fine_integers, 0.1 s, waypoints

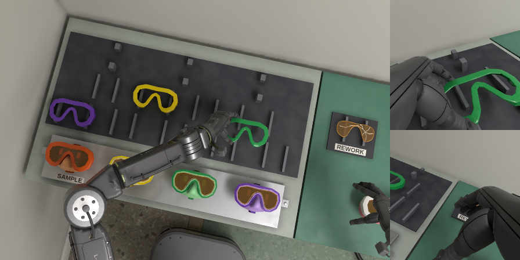R 482 -319 191, -2 46 -89, 100 3 0, 81, tips 12 -9 104, 18 87 105, 3 88 106, -10 88 102, -23 85 88. L 629 21 73, -2 -59 -81, -100 5 -1, 46, tips 13 1 105, 13 -77 106, 5 -37 54, -8 -34 49, -18 -33 44. Base. Camera 446 114 1146, 14 2 -99, 21 -98 1
48250,-31903,19056,-19263,-19784,-4643,8060,1227,-870,10380,1761,8714,10492,332,8773,10553,-1042,8821,10228,-2313,8460,8756,62938,2063,7294,18094,-19082,5931,4589,1299,123,10492,1265,-7740,10559,544,-3712,5387,-794,-3364,4887,-1786,-3329,4434,0,0,0

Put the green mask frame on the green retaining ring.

48270,-31959,19029,-19288,-19797,-4622,8060,1213,-866,10354,1751,8646,10471,337,8789,10551,-1034,8856,10228,-2346,8630,8653,50329,10234,11121,18082,-19037,5789,3100,1274,-1213,10567,1286,-6391,10666,544,-3812,5287,-889,-3548,4700,-1807,-3523,4248,29,13,1
